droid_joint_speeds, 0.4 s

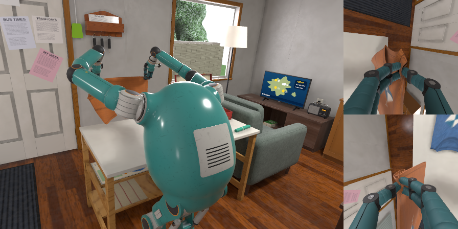R joints 108 47 -43 69 57 -92 -142, 728 -173 374, 57 1 -82, -82 0 -57, 0, tips 0 -7 145, 12 5 146, -12 6 146. L joints 118 57 -67 70 -106 79 41, 732 205 377, 58 1 -81, 81 1 58, 0, tips 0 10 146, 12 -7 146, -12 -7 146. Torso joints 407. Base. Camera -721 572 684, 77 -53 -34, -55 -83 6

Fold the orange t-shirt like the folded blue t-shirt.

[0.00, 0.00, 0.00, 0.00, 0.00, 0.00, 0.00, 1.00, 0.000, 0.000, 0.000, 0.000, 0.000, 0.000, 0.000, 0.000, 0.000, 0.00, 0.00, 0.00, 0.00, 0.00, 0.00, 0.00, 1.00, 0.000, 0.000, 0.000, 0.000, 0.000, 0.000, 0.000, 0.000, 0.000, 0.000, 0.000, 0.000, 0.000]
